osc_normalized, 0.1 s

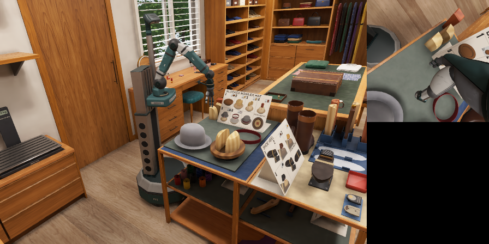R 474 -38 994, -11 -58 -80, 23 77 -59, 95, tips 15 8 124, 22 115 120, 4 121 123. Base. Camera 764 -1877 1698, -24 87 -42, 97 24 -6

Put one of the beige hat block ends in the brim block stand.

[0.003, 0.120, -0.012, -0.004, 0.006, 0.178, -0.98, 0.000, 0.000, 0.000, 0.000, 0.000, 0.000, 0.000, 0.000, 0.000, 0.000, 0.000, 0.000]
